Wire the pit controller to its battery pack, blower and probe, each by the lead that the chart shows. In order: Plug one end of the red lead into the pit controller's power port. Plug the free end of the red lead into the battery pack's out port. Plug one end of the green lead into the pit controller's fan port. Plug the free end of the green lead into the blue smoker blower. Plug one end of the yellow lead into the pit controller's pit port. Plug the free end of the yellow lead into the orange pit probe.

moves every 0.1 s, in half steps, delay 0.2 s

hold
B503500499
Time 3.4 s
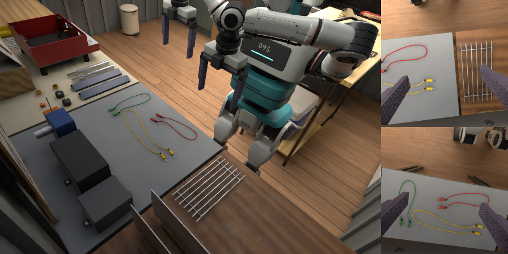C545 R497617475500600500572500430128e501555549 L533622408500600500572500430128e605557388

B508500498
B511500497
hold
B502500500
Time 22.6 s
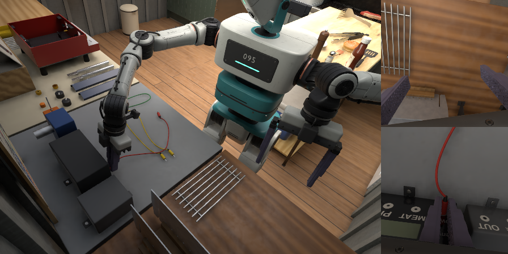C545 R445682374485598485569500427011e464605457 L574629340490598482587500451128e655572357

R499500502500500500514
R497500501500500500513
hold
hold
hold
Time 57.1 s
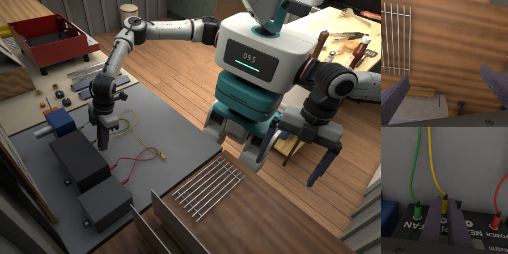C545 R431682395485598485568499427011e456602477 L574629340490598482587500451128e655572357

R487500487
R485498486
R483500485
R483500485
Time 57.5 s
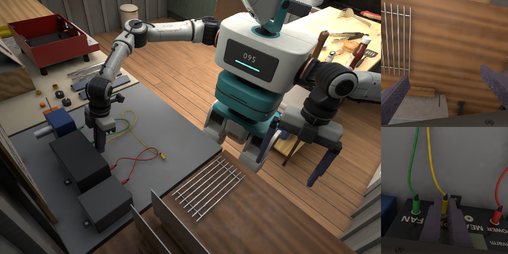C545 R429682392486598486569499427011e457602474 L574628340490598482587500451128e655572357

R483500485
hold
hold
hold
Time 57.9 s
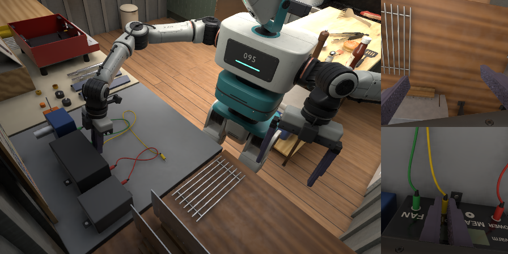C545 R428682391486598487569500427011e458603471 L574628340490598481587500451128e655572357

hold
R487500490
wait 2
R495500497
R502500501
hold
R502498501
hold
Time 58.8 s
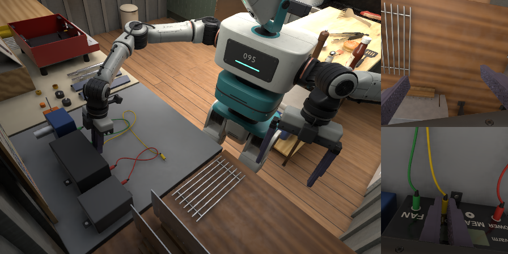C545 R428682391485598485568500427011e457603473 L574629340490598482587500451128e655572357

hold
R500498500500500500514
hold
hold
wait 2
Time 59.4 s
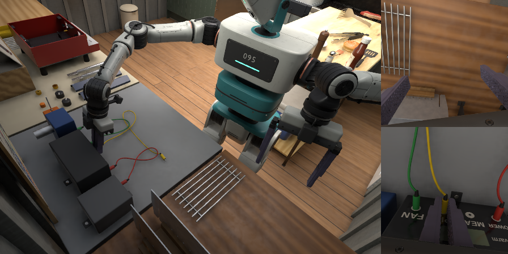C545 R428682391485598485569500427012e457603473 L574629340490598482587500451128e655572357

hold
R503486502
R509468505500498500500
R527452510500486500500
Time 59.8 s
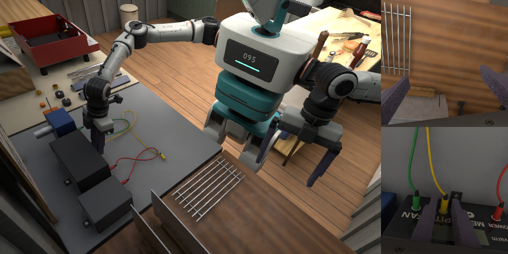C545 R428681391485598485568500427025e457602473 L574629340490598482587500451128e655572357

R548448510500472500500e493470531
R572466509500454500500e493478531
R590490506501440498500e494490525
R598504504501432498500e496498518
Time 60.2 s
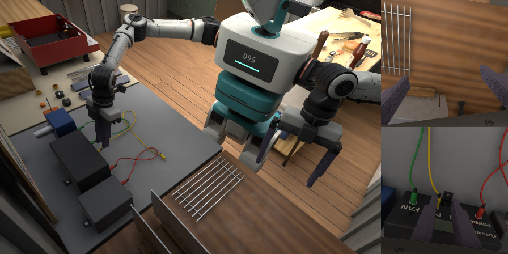C545 R438671393488598482582500443025e455597479 L574629340490598482587500451128e655572358

R601512503500430500500
R601514503500430500500
R600514505501430498500
R597516506501432498500
